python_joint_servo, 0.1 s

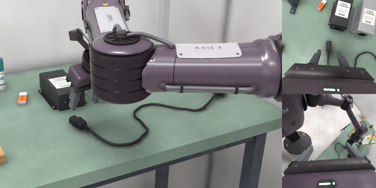R joints 168 21 -146 103 38 63 -80, 367 46 432, -20 63 -75, 60 68 42, 110. L joints 86 66 -84 89 -69 -15 -60, 602 395 84, 43 6 -90, 16 -99 1, 54. Torso joints 684. Camera -353 787 600, 78 -45 -43, -49 -87 3
right.servo_j([2.931, 0.361, -2.555, 1.800, 0.671, 1.091, -1.403])
right.gripper.move(0.110)
left.servo_j([1.498, 1.144, -1.474, 1.553, -1.201, -0.256, -1.055])
left.gripper.move(0.054)
torso.move(0.684)

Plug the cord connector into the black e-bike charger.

right.servo_j([2.933, 0.361, -2.554, 1.802, 0.671, 1.091, -1.402])
left.servo_j([1.472, 1.085, -1.491, 1.479, -1.192, -0.276, -1.043])
